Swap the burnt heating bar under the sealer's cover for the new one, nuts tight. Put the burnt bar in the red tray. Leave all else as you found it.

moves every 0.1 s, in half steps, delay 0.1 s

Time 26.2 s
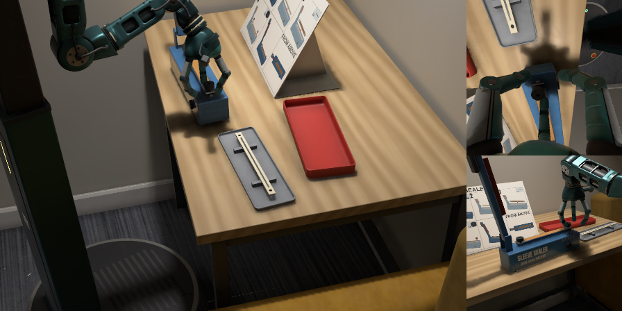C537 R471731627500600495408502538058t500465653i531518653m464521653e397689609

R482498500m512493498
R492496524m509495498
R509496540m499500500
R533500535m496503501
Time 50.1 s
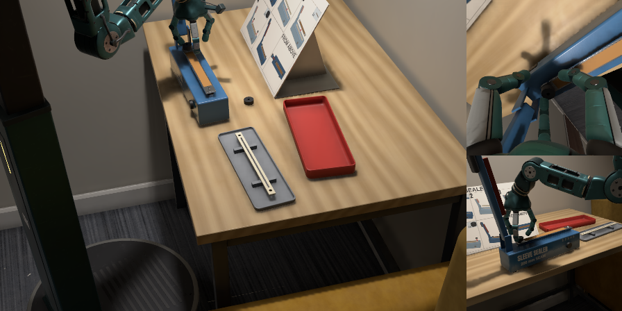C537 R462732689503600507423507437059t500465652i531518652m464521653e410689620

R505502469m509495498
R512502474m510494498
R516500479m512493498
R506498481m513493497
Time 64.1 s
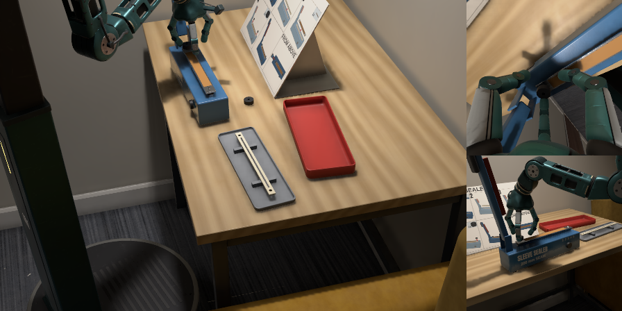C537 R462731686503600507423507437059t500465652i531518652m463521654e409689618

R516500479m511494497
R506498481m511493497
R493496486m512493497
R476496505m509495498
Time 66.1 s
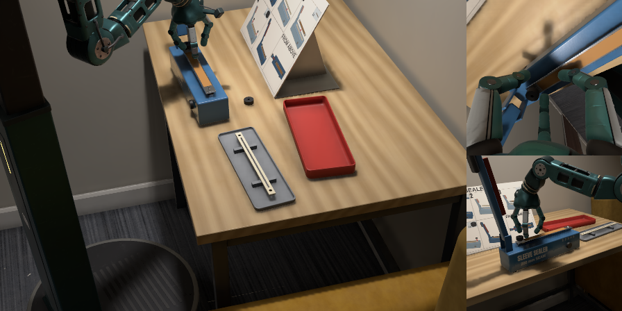C537 R461731681503600507423507437050t500465652i531518652m475515651e406690615

R503502552m495503501
R511502537m496502501
hold
R500500500
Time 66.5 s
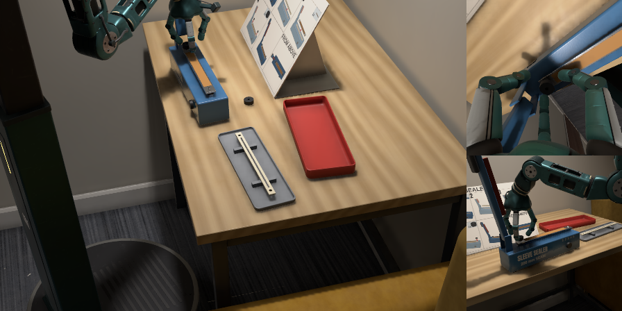C537 R460731690504600506423507437053t500465652i531518652m471517652e410689620

hold
R501500497
R512500492
R521502488
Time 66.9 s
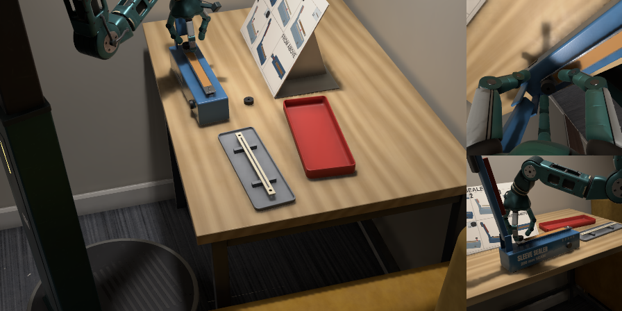C537 R460731690504600507423507437054t500465652i531518652m470518652e410689620

R514502482
R502502477
R499502471m506497499
R505502469m508496499
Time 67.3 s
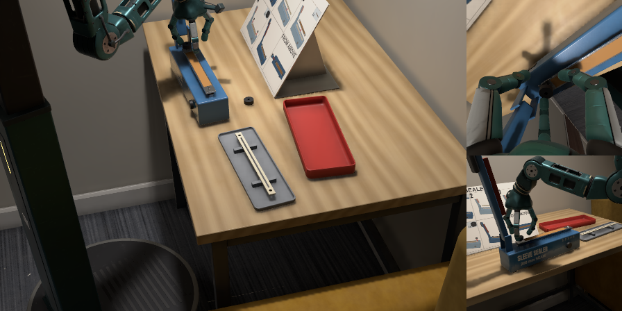C537 R462731687503600507423507437058t500465652i531518652m464521653e409689619

R512502474m509495498
R515502477m510494498
R506498481m511494498
R491496487m511494498
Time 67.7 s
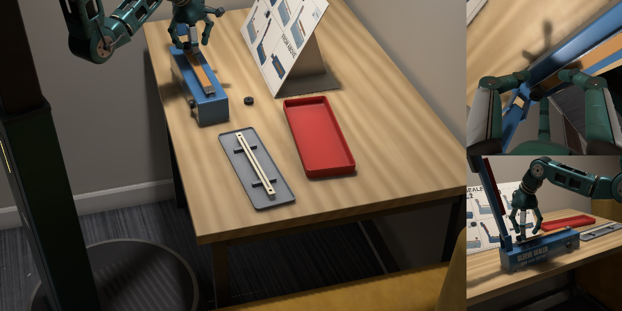C537 R462731682503600507423507437058t500465652i531518652m465520653e408689616

R474496506m506497499
R468498525m498501500
R484498546m495503501
R506502553
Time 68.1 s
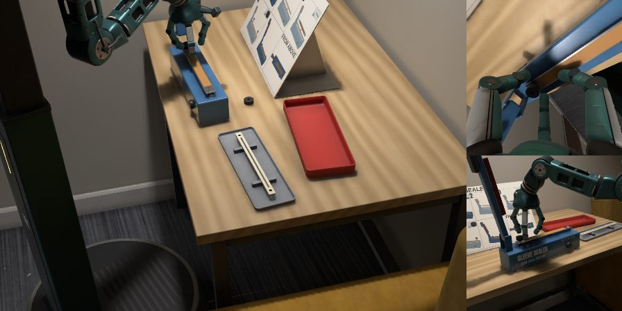C537 R459731683504600507423507437050t500465652i531518652m474515651e407690615

R522504531
R526504503
R515502481
R503500474
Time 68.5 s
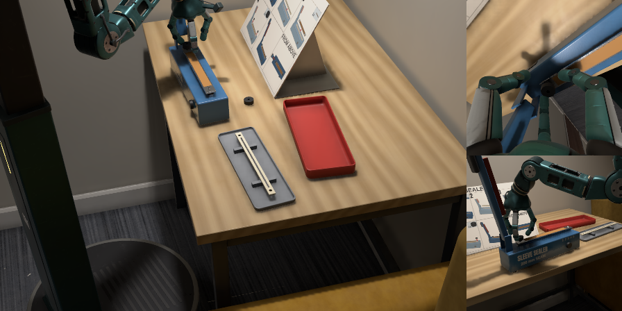C537 R462731689503600506423506437056t500465652i531518652m467519653e410689620

R498502470m506497499
R505502469m508495499
R513500476
R515500481m510494498
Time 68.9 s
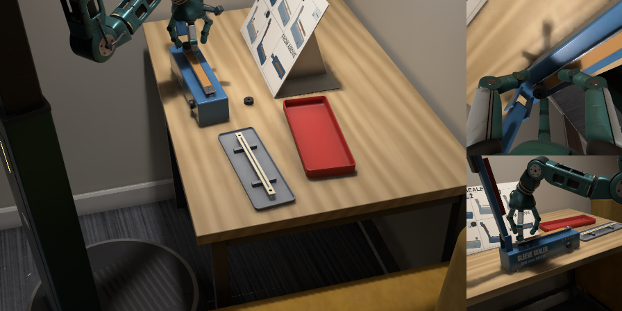C537 R462731684503600507423507437058t500465652i531518652m464521653e408689617

R504498485m509495498
R489498487m507496498
R473498504m502499500
R466498526m497502501
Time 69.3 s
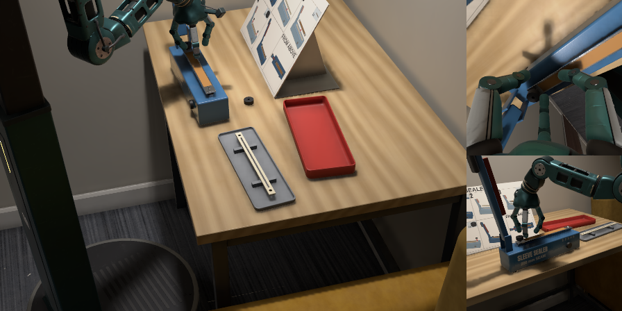C537 R462731681503600507423507437051t500465652i531518652m473515651e407690615

R472500543
R484506546m496502501
R495508531
R500506513
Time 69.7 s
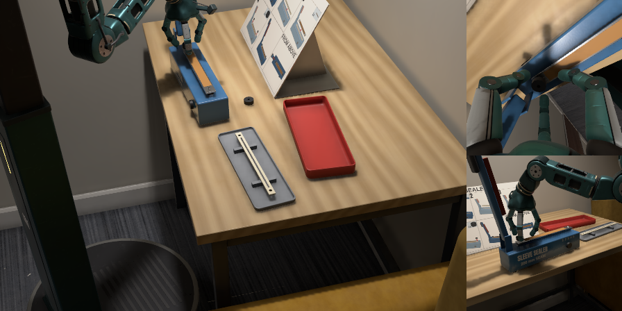C537 R457731687504600506423507437053t500465652i531518652m471517652e408689617

hold
R499502498
hold
R500500500
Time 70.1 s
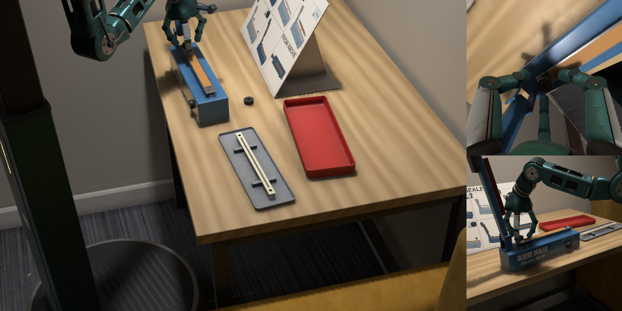C537 R457732689504600506423507437054t500465652i531518652m470517653e408689618

Rt500502500i498499500m503498500
Rt500504500i496498500m505497500
Rt500504500
Rt500504500i496498500m505497500
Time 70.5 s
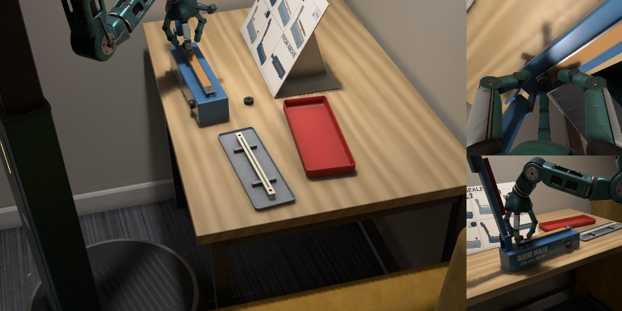C537 R457732689503600506423507437050t500466652i530517652m472516653e408689618

Rt500504500i496498500m505497500
Rt500504500i496498500
Rt500504500i496498500m505497500
Rt500504500i496498500m505497500
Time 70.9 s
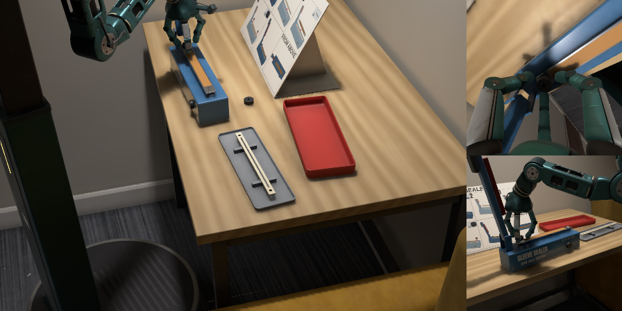C537 R457732689503600507423507437039t500471652i525514652m477513653e408689618

Rt500504500i496498500m505497500
Rt500504500i496498500m505497500
Rt500504500i496498500m501500499
Rt500504500i496498500m500500499
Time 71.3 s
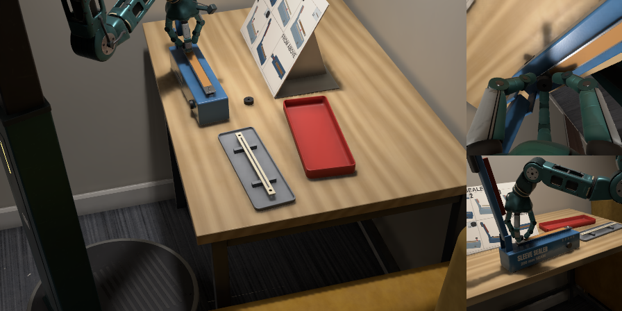C537 R457732689503600507423507437029t500476652i521512652m482511653e408689618

Rt500504500i496498500
Rt500504500i496498500
Rt500502499i497498498m505497498
Rt500505497i492495495m511494495
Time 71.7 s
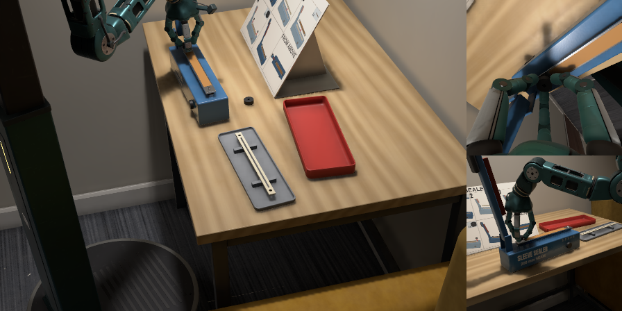C537 R457732689503600506423507437025t500480653i518510653m481511653e408689618

Rt500509495i487493492m515491492
Rt500508496i489494494m512493494
Rt500506498i492496497m509495496
R500496500
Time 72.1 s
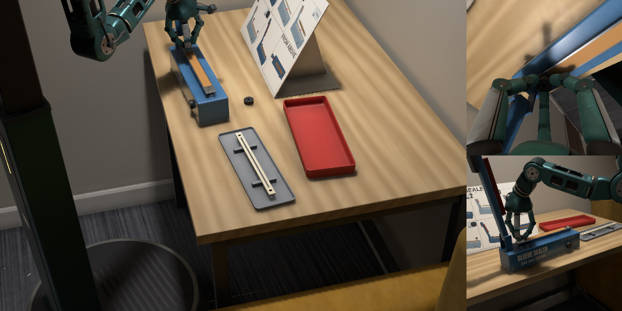C537 R457732689503600506423507437022t500481651i517510651m483510652e408689618

R500494500
hold
R500498500
hold
